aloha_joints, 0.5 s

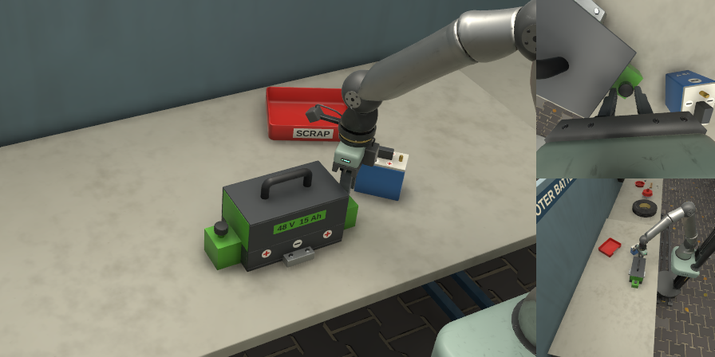R joints -14 23 10 113 -5 45 -16, 467 177 927, 0 1 -100, 67 -74 -1, 31. Torso joints 493. Camera -519 916 1918, 68 -39 -63, -45 -89 6
[-0.249, 0.401, 0.169, 1.965, -0.085, 0.780, -0.272, 0.28, 0.493]

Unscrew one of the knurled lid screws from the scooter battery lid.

[-0.108, 0.420, 0.333, 1.956, -0.181, 0.791, -0.916, 0.17, 0.493]
